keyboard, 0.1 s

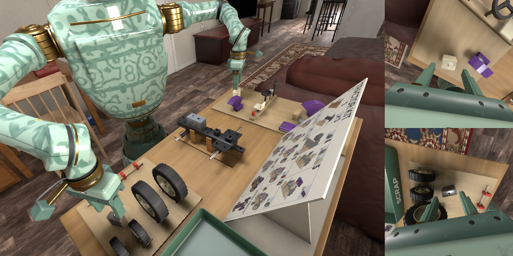R -237 414 240, 0 100 0, -96 0 29, 50. L 174 412 845, 0 100 0, -36 0 -93, 64. Base. Camera 498, -6 61 79, 100 9 0

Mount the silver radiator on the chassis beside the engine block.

R> f8
